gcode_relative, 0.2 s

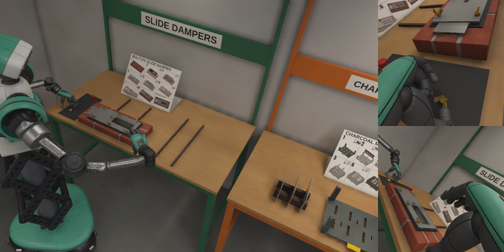R 475 -301 238, -1 65 -76, 0 76 65, 96, tips 15 -8 124, 21 102 125, 4 103 125, -13 103 121, -27 98 105. L 273 388 23, -2 -42 -91, -96 26 -10, 27, tips 16 -18 106, 16 -76 108, 6 -44 74, -10 -40 66, -21 -39 59. Base. Camera 120 -1430 1397, 39 64 -66, 88 -46 8

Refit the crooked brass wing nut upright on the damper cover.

T1 G91 G1 X0.0 Y0.0 Z0.0 A0.0 B0.0 C0.0 S96.0
T2 G91 G1 X0.4 Y0.7 Z-1.8 A-0.8 B2.2 C8.2 S27.2
